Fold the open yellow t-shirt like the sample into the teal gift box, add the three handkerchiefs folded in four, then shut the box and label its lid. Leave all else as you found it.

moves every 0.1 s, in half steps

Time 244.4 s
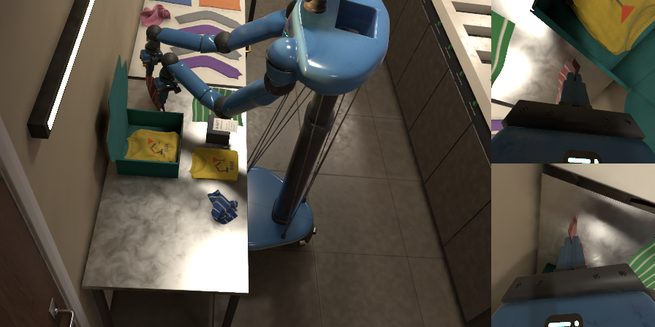C551 R431883673486599492587516548002e519818666 L453883629486599492413484453002e523838584

R468498479499484506500 L511498492498484502500
R484498490499492504500 L508500497500492502500
R496498499
hold
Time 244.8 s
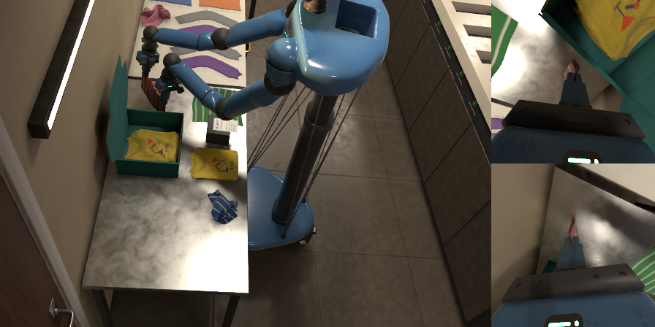C551 R428883671485598491584518552002e515814666 L454883628485598491416483448002e524839584

hold
hold
hold
hold
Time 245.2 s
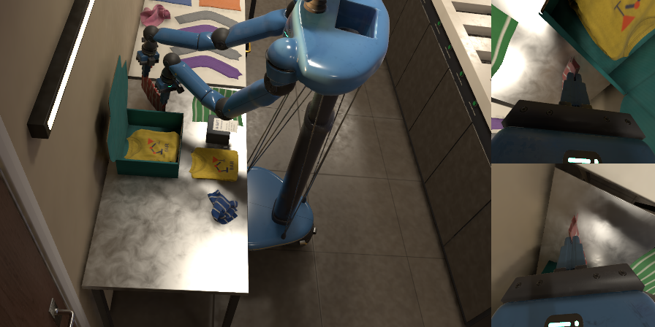C551 R428883671485598491584518552002e515814666 L454883628485598491416483448002e524839584

hold
hold
hold
hold
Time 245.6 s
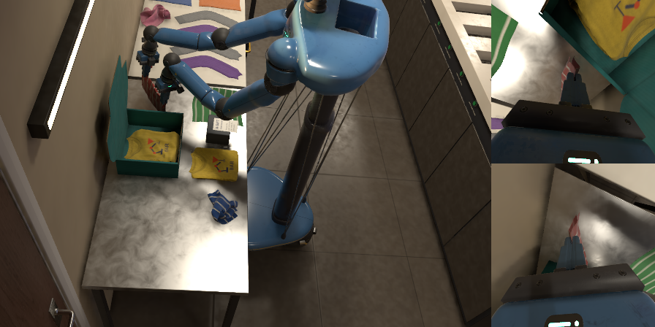C551 R428883671485598491584518552002e515814666 L454883628485598491416483448002e524839584

hold
hold
hold
hold
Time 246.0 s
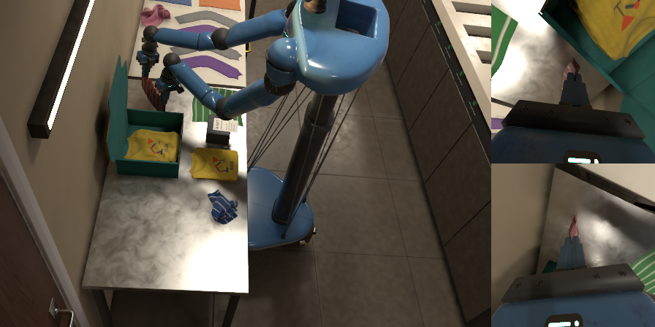C551 R428883671485598491584518552002e515814666 L454883628485598491416483448002e524839584

hold
hold
hold
hold
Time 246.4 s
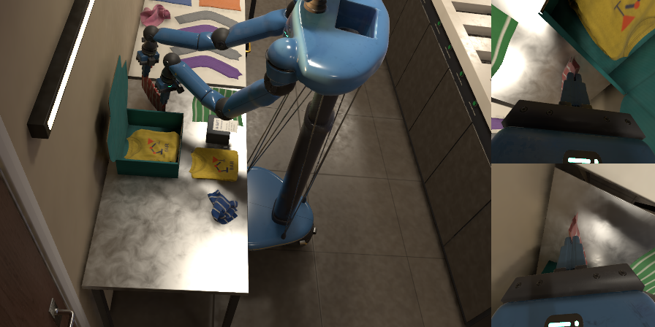C551 R428883671485598491584518552002e515814666 L454883628485598491416483448002e524839584

hold
hold
hold
hold
hold
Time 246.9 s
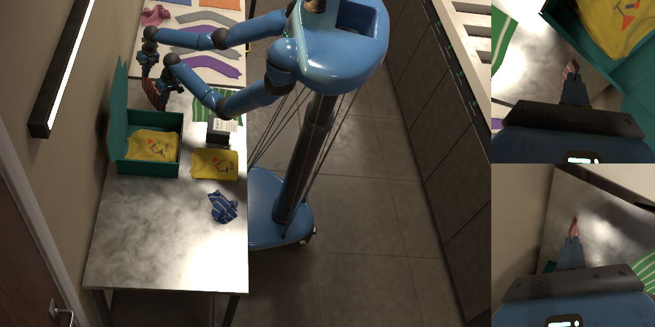C551 R428883671485598491584518552002e515814666 L454883628485598491416483448002e524839584

hold
hold
R500500500 L500500500
R500508500 L500508500498500502500
R502516500498498502500 L502516500497500505500
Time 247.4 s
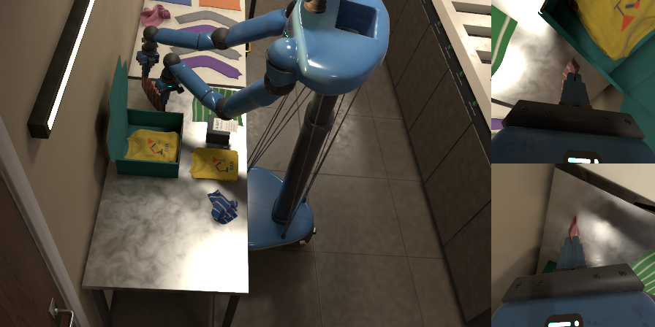C551 R428883671485598491584518552002e515813666 L454883628484598491416482448002e524839584

R505520503497500507500 L507522503497500507500
R509522507495500509500 L511522506495500507500
R518518509493500509500 L516516510495500509500
R522510513495500509500 L522510513495500509500
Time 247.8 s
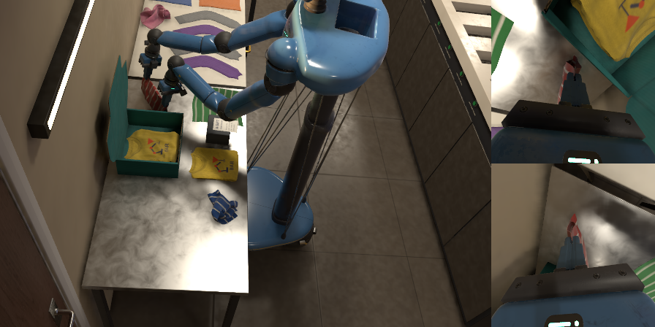C551 R429888672479597488582524551002e520820667 L456888629479597487418476449002e528840584

R527506516495500509500 L526506514495500509500
R529506518495500509500 L529504518495500509500
R529508516495500507500 L529508518495500507500
R526512514495500507500 L527512516495498507500
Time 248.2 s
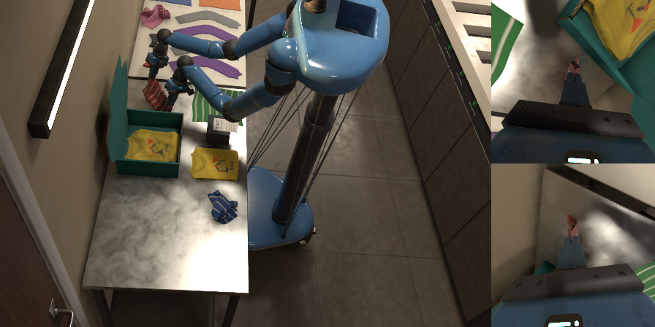C551 R436889676473595484581531550002e529830669 L462890633473595484419469450002e533842585

R523514515495500509500 L525514514495500507500
R523516515495498509500 L522514513495500507500
R523518515495500507500 L522516513495500509500
R522518513495500507500 L522520513495500509500
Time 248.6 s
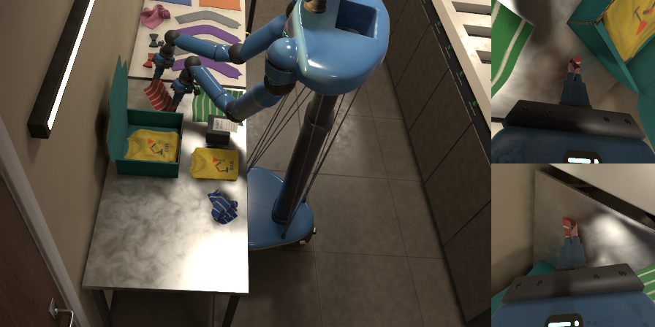C551 R441893679468593481579538549002e537836670 L467893636468593480421462451002e536843586

R522520511497500505500 L522522513
R520522513498500502500 L520520513
R518524511 L518522511
R518524511 L518526511
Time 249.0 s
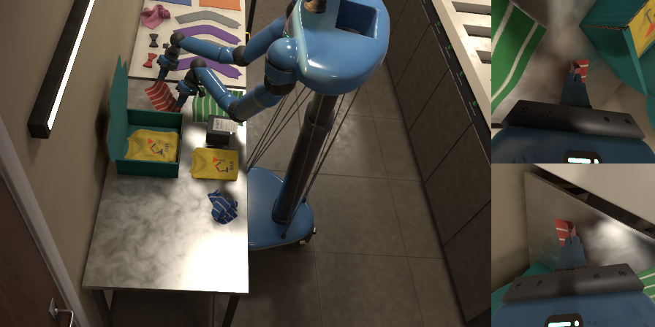C551 R445898682466592479578540549002e541839671 L472898639466592479422460451002e539843587

R520526511 L518526511
R518526511502500498500 L518524511
R518526511502500500500 L520524511
R518524511500500502500 L520524511
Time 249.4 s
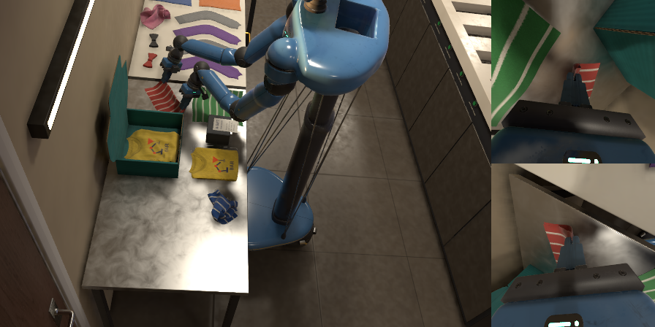C551 R449904685466592480578539549002e544840671 L476904641466592479422460451002e540843588

R520524511498500502500 L520524511500500502500
R518522511498500502500 L518522511498500502500
R516518510499500504500 L515518508498500502500
R511512506498500502500 L511512506498500502500
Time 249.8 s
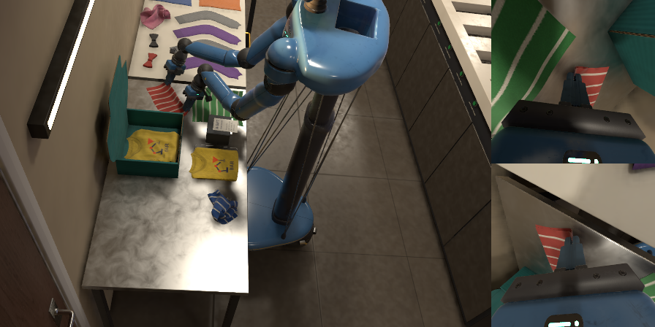C551 R453909687464591479577542548002e548842672 L479909644465591478423458452002e541843589

R507506503 L507506503
hold
hold
hold
R500498500500500500520 L500500500500500500520
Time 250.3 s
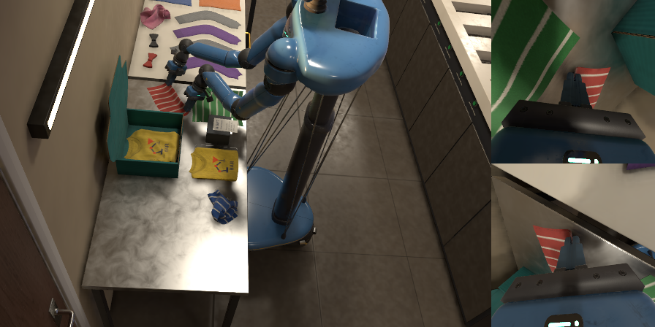C551 R454910687464591478577542548002e548843672 L480909644464591477423458452002e542843590

hold
L502498502
R500498500
hold
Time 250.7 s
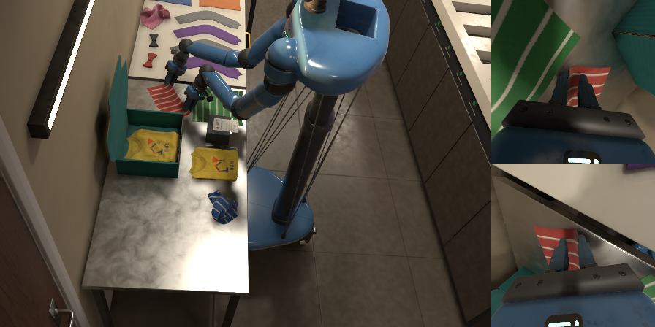C551 R454909688464591478577542548022e548843672 L480909644464591477423458452022e542843590

hold
R502498500
R502498502 L502498500
R502498502
R502498502 L502498502
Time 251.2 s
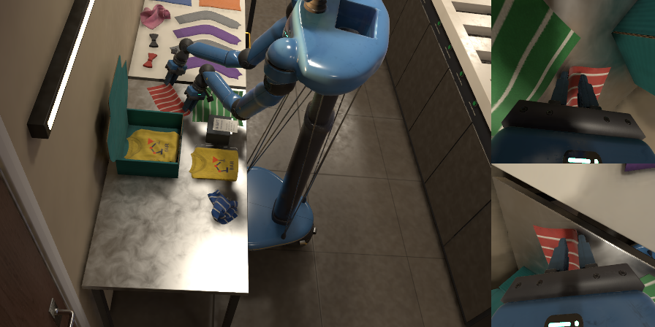C551 R454909688464591478577542548022e549843672 L481909644464591478423458452022e542843590

R502498500 L502498502
R502498500
hold
hold
R500492510 L511490494
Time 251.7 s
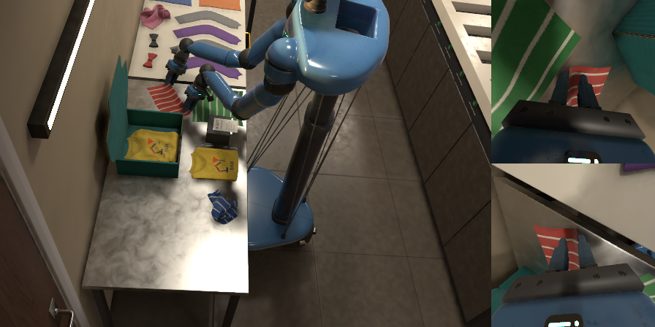C551 R454909688464591478577542548022e549843672 L481909645464591477423458452022e542843590

R497482523 L520480487
R496468527502502498500 L524470482502502498500
R498460527503504493500 L517462479503506493500
R503452522506512489500 L501456478506512489500
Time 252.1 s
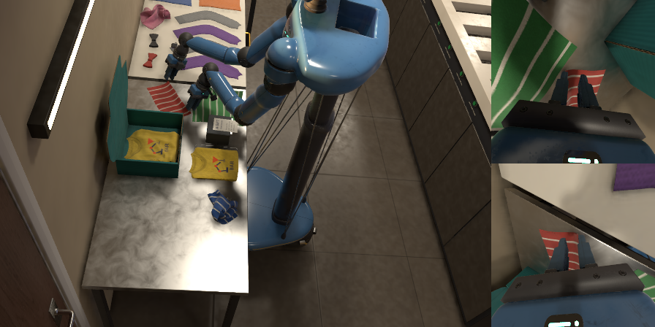C551 R454903693466592480579540547022e547841674 L485903641466592480421460453022e545846584

R510448515508518485500 L482454478508518485500
R513454508507520483500 L473456482507520483500
R511466504508522485500 L470460487506522485500
R508484499504528487500 L474468490502524490500
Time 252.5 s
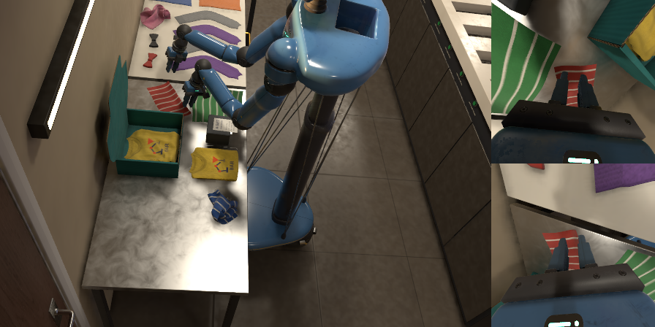C551 R456893696474596490589528536022e546841673 L480893637474596490411473464022e543847580

R505496495498534490500 L478474491499526494500
R504498489497536492500 L480476491499528496500
R503498483499534492500 L483476493499530496500
R503500477499534492500 L485478492497528496500
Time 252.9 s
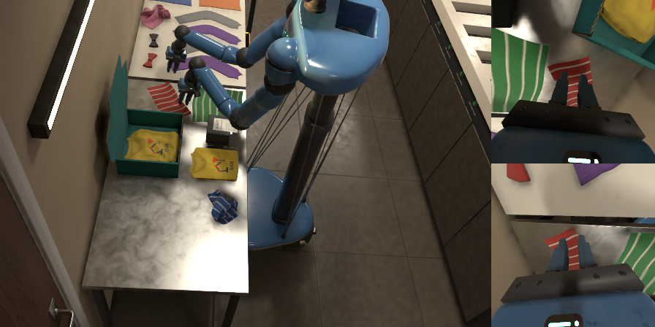C551 R457892693479598495597522512022e545841671 L476888635477597495404476484022e540847579

R502500475497536494500 L485480492497528496500
R502500471497536494500 L485484492499528496500
R504500471497534492500 L485486496499528496500
R503500469499534492500 L482488499499530496500
